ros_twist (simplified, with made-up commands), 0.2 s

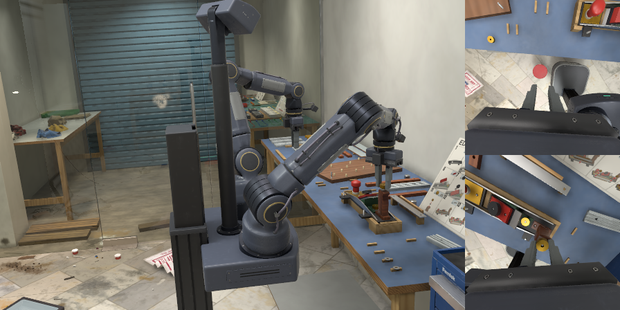R 498 13 1019, 0 0 -100, 54 -84 0, 24. L 300 404 1090, 0 0 -100, -1 -100 0, 23. Base. Camera -147 -1337 1499, 10 97 -24, 99 -12 -6

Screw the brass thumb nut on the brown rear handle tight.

right_twist: {linear: {x: -0.001, y: 0.002, z: -0.001}, angular: {x: 0.02, y: -0.01, z: -2.08}}
right_gripper: {position: 0.020}
left_twist: {linear: {x: 0.000, y: 0.000, z: 0.000}, angular: {x: 0.00, y: 0.00, z: 0.00}}
left_gripper: {position: 0.023}
cmd_vel: {linear: {x: 0.000, y: 0.000}, angular: {z: 0.00}}
